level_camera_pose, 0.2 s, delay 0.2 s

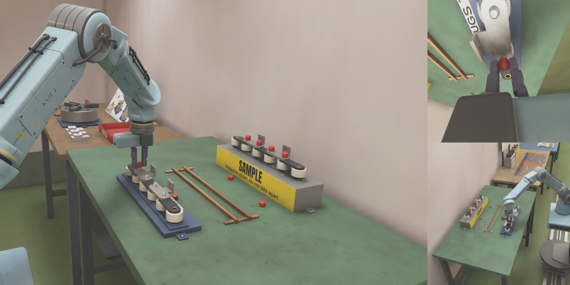R -186 371 1054, -1 100 1, -87 0 -49, 17. Base. Camera 454, 1 28 96, 100 -5 0
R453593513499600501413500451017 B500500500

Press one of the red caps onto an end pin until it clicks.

R453595513500600500413500451000
